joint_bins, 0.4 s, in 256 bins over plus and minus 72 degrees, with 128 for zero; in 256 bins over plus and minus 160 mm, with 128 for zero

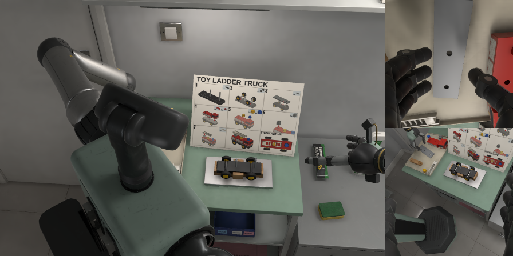R joints 90 49 -68 93 -74 40 159, 549 -106 511, -9 78 -61, 97 -8 -24, 126, tips 0 -75 145, 23 74 147, 0 74 147, -23 74 147. L joints 28 93 -75 104 -43 -8 -45, 273 550 74, 0 0 -100, 80 60 -1, 44, tips 0 33 145, 23 -28 147, 0 -29 146, -23 -29 146. Torso joints 907. Base. Camera -109 -486 1443, 34 54 -77, 83 -56 -3

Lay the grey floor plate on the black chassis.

128 128 128 128 128 128 128 255 128 128 128 128 128 128 128 128 128 128 128 128 128 127 128 127 129 128 127 88 128 128 128 128 128 128 128 128 128 128 128 128 128 128 128 128
